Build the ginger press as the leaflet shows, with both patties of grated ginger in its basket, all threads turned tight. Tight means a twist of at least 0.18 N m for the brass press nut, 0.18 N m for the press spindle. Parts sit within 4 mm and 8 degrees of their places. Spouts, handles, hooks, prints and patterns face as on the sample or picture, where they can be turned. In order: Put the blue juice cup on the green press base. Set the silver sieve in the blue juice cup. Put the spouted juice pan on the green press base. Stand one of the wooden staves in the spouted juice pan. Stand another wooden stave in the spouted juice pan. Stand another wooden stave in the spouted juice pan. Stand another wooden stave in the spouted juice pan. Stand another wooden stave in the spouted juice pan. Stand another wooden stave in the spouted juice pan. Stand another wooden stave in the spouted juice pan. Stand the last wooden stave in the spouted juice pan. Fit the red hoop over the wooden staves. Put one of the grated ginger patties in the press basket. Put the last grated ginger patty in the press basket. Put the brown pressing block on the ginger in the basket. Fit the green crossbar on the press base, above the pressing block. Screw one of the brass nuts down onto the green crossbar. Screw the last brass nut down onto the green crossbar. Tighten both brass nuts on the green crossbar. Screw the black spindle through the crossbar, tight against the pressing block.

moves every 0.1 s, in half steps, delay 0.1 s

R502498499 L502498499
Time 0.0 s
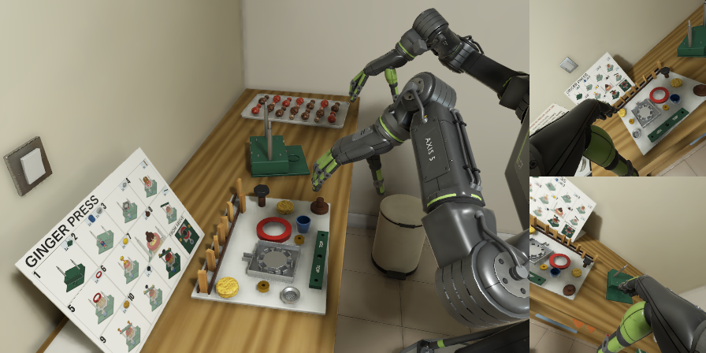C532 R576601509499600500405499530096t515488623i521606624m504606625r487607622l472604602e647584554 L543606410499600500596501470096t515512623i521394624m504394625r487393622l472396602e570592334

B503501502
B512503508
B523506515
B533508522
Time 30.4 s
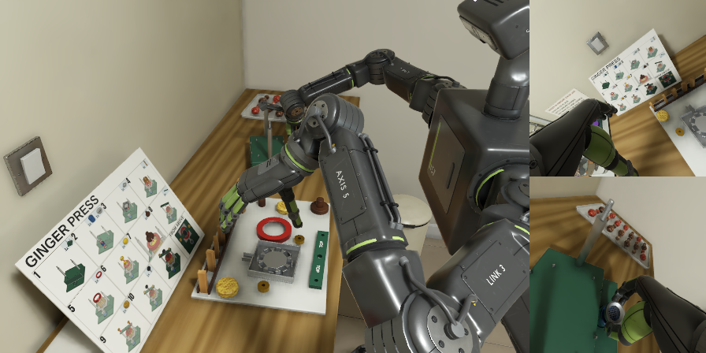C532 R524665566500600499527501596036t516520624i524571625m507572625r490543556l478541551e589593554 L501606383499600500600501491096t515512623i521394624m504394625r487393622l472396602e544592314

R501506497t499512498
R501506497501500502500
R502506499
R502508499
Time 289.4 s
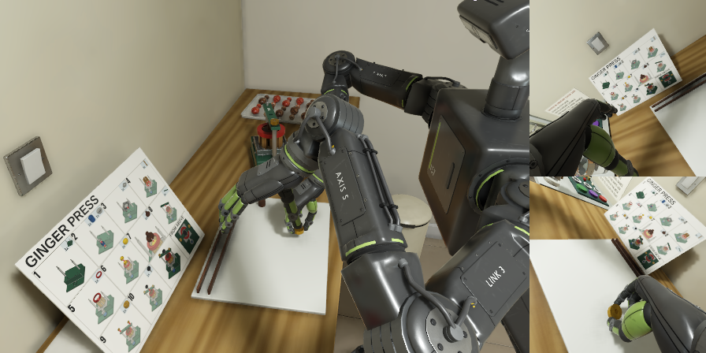C532 R522666457499600499406499466012t515529624i516565625m506545563r490543556l478542551e561585537 L501606383499600500600501491096t515512623i521394624m504394625r487393622l472396602e544592314

R489426593500506500500e606478572
R488430600500506500500e610494563
R485432604500506500500
R485434604500504500500
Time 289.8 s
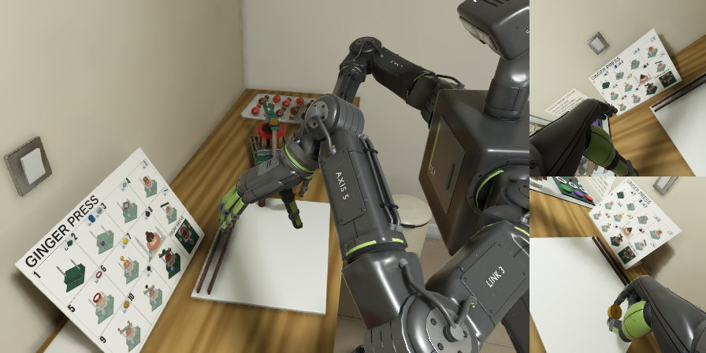C532 R519651479499600499404499471012t515529624i516565625m506545563r490543556l478542551e584582551 L502606383499600500600501491096t515512623i521394624m504394625r487393622l472396602e544592315

R486438606502504499500
R485440607502506499500
R485444608500506500500
R486446610500506500500
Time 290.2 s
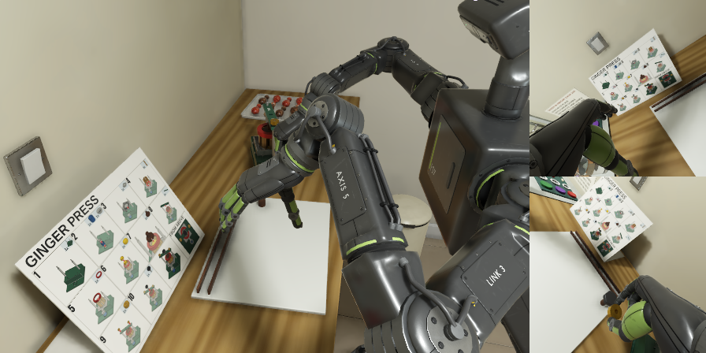C532 R515638502499600499403499475012t515529624i516565625m506545563r490543556l478542551e602586556 L501606383499600500600501491096t515512623i521394624m504394625r487393622l472396602e544592315

R485450611502506499500
R485452611502506499500
R484456614503506501500
R484460614503506501500
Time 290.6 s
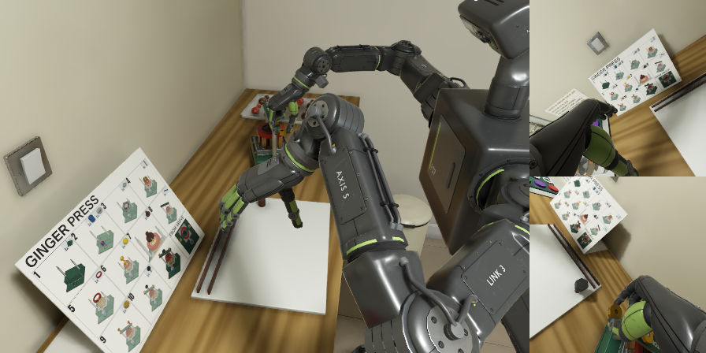C532 R512627527499600498402499480012t515529624i516565625m506545563r490543556l478542551e607588557 L501606383499600500600501491096t515512623i521394624m504394625r487393622l472396602e544592315

R482464615502506499500e492486497
R483470616502506499500e483480497
R482476619503508501500e478478496
R482484619501508502500e466480495
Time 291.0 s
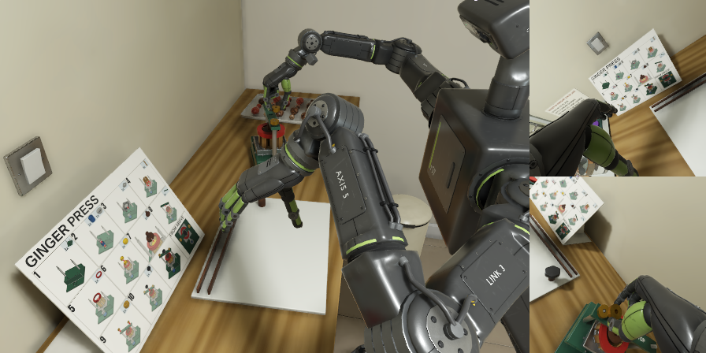C532 R507620553500600499401499484012t515529624i516565625m506545563r490543556l478542551e604585556 L501606383499600500600501491096t515512623i521394624m504394625r487393622l472396602e544592315

R482492615500506500500
R483504607502506499500
R484514589503506501500
R489522566503506501500
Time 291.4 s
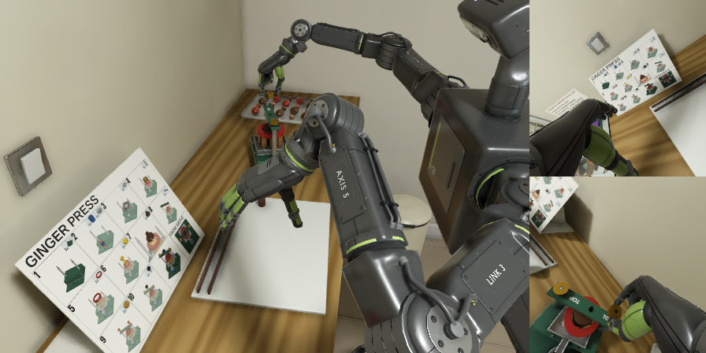C532 R503620578500600498401500489012t515529624i516565625m506545563r490543556l478542551e593582554 L501606383499600500600501491096t515512623i521394624m504394625r487393622l472396602e544592315

R496522540
R500516518
R503508505
hold
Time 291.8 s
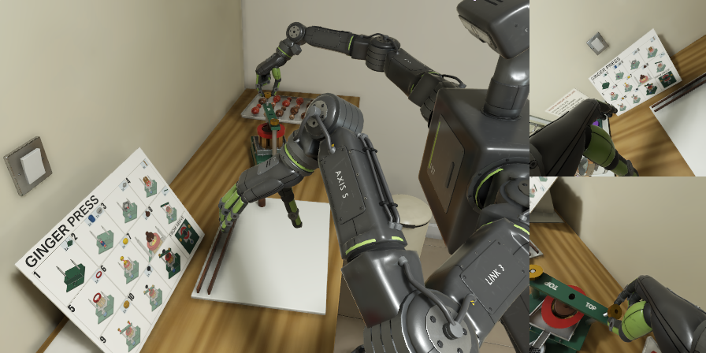C532 R501625586500600499400499491012t515529624i516565625m506545563r490543556l478542551e589583553 L501606383499600500600501491096t515512623i521394624m504394625r487393622l472396602e544592314

hold
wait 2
R503496496
R504496494
hold
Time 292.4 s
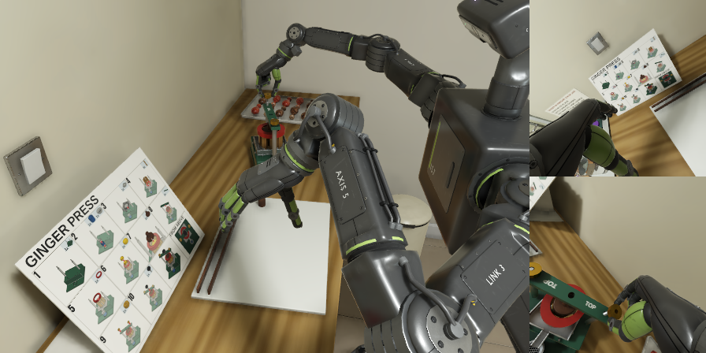C532 R501625586500600499400499491012t515529624i516565625m506545563r490543556l478542551e590583553 L501606383499600500600501491096t515512623i521394624m504394625r487393622l472396602e544592314

hold
hold
R499502494503500501500
R497510490504500503500
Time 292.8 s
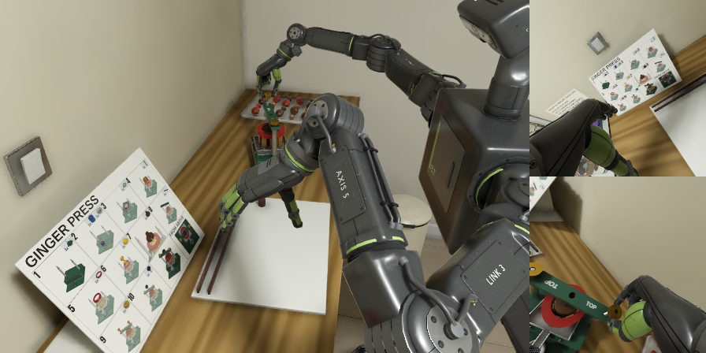C532 R501625586499600499400499491012t515529624i516565625m506545563r490543556l478542551e590583553 L501606383499600500600501491096t515512623i521394624m504394625r487393622l472396602e544592314

R501510493
R503508496
R504508498
R504510498
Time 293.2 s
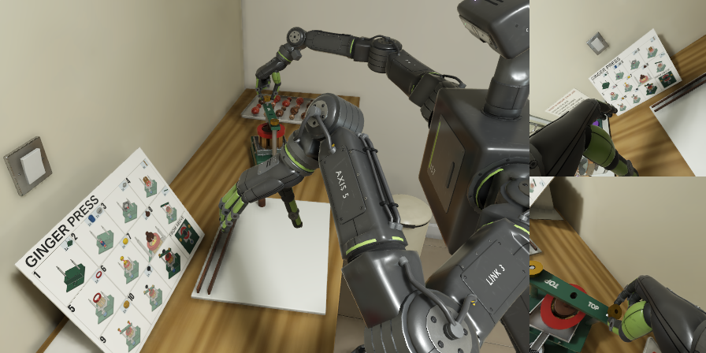C532 R501628585498600501400499491012t515529624i516565625m506545563r490543556l478542551e591584554 L501606383499600500600501491096t515512623i521394624m504394625r487393622l472396602e544592314

R501512497
R501510497
R503504496t503520494i502481494
R503500496502500499500
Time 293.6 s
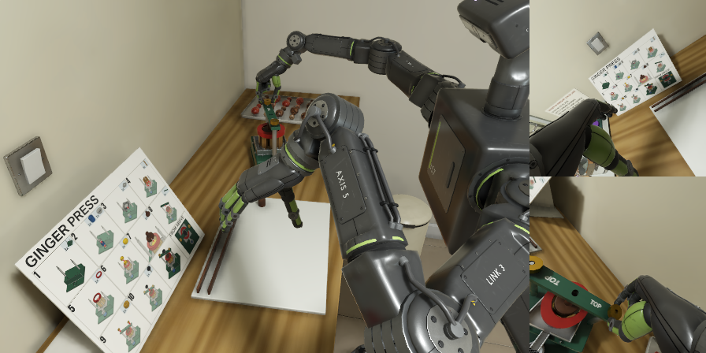C532 R501631585498600501400498491012t515529624i516565625m506545563r490543556l478542551e591585554 L501606383499600500600501491096t515512623i521394624m504394625r487393622l472396602e544592314

R501500497
hold
R501500497500502500500
R501500497500510500500t503519494i503483494
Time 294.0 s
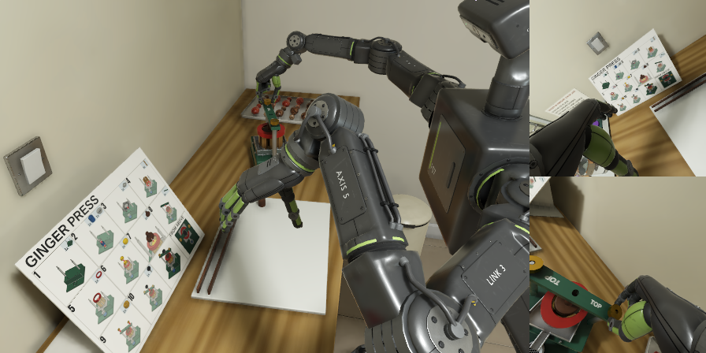C532 R501631585499600501400499491012t515529624i515565625m507545562r490543556l478542551e591585554 L501606383499600500600501491096t515512623i521394624m504394625r487393622l472396602e544592315

R503498496500520500500t503518495i503484495
R503496496499540498500e518488504
R503496496499556498500t502517495
R502496495498562501500i502484495
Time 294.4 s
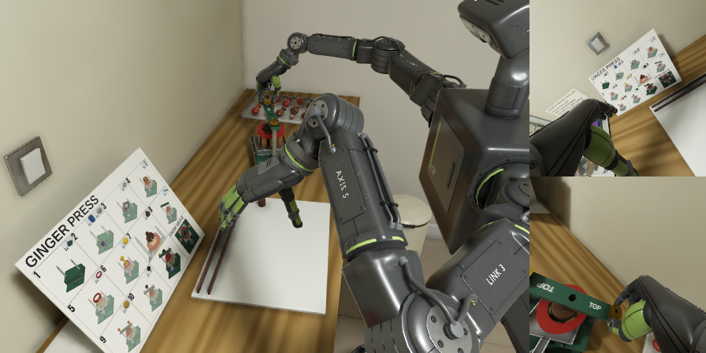C532 R501631585500600501401500514012t515529624i516565625m507545562r490543556l478542551e596583555 L501606383499600500600501491096t515512623i521394624m504394625r487393622l472396602e544592315

R502496495498562501500t502513497i501488497
R503496496500548500500t501504499i500496499
R503496496499530498500t501499500i500501500
R504494496495514491500t501496500i501503500
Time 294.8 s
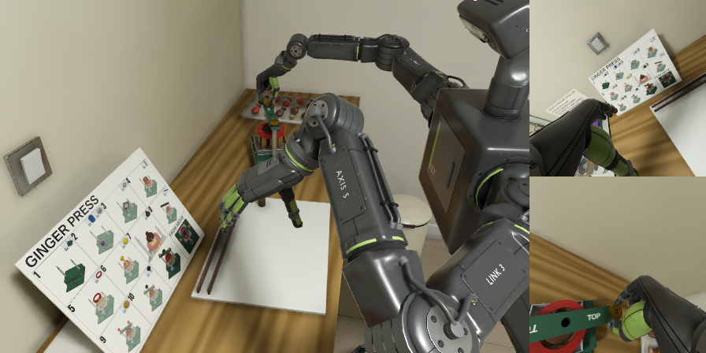C532 R501631585500600500414500551013t514529624i515567625m507545562r490543556l478542551e596582555 L501606383499600500600501491096t515512623i521394624m504394625r487393622l472396602e544592314

R505492497489504483500t501495500i500504500
R504490498486500478500t500492500i500506500m500499505r500498504l501498503
R502490499485500474500t500494500i500506500m500498507r500499503l500499503
R501490497486500476500m500499508r500498507l501498506
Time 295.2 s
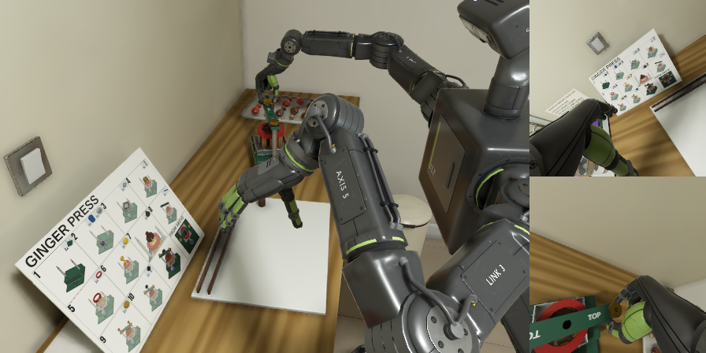C532 R502630584513599491417516553022t515522624i515574625m507544565r490542558l478541552e587579551 L501606383499600500600501491096t515512623i521394624m504394625r487393622l472396602e544592314

R503492496488500481500i500501500m500500506r500500504l500499504
R512494501493500490500i499498500m500500505r500499503l500500503
R522496507r500500502l500500502
R528496506i499496500r500500502
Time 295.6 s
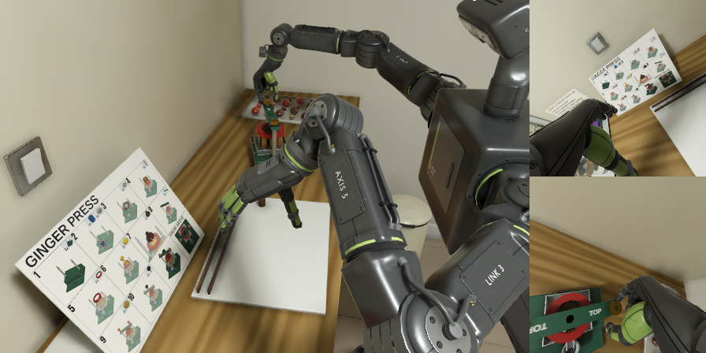C532 R503629584524596484419529551026t515520624i515578626m507544573r490541563l478540557e581578549 L501606383499600500600501491096t515512623i521394624m504394625r487393622l472396602e544592314

R530496501i500494499r500500502l501499502
R528496493i501492499r500500502
R525498483i502491499
R517496476i502493499r500499501
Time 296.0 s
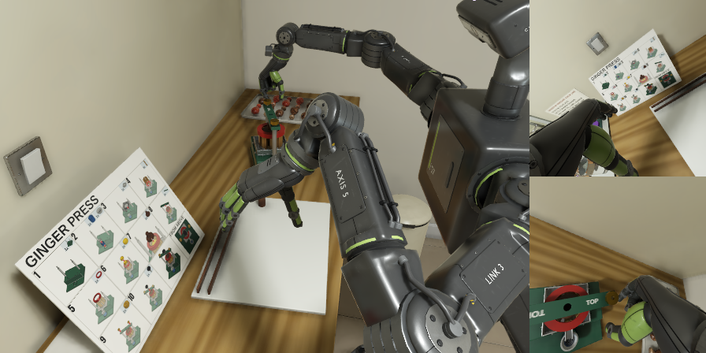C532 R509629585524596484420529552025t515520624i514576625m507543574r490541565l479539559e588579552 L502606384499600500600501491096t515512623i521394624m504394625r487393622l472396602e544592314

R511496472i502494500r500499501
R503496467i502494500
R494498467
R486500473i501501500
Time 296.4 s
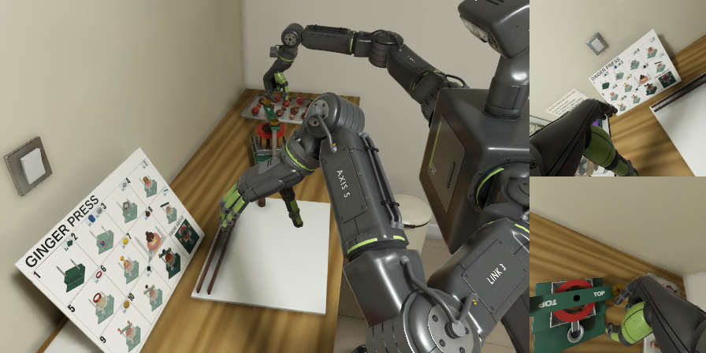C532 R510629580524596484420529552021t515520624i516568625m507543574r490540566l479539559e591579553 L502606383499600500600501491096t515512623i521394624m504394625r487393622l472396602e545592314

R482500482i500503500
R479498490i500504501
R479496497i499505501
R480496505i499505501
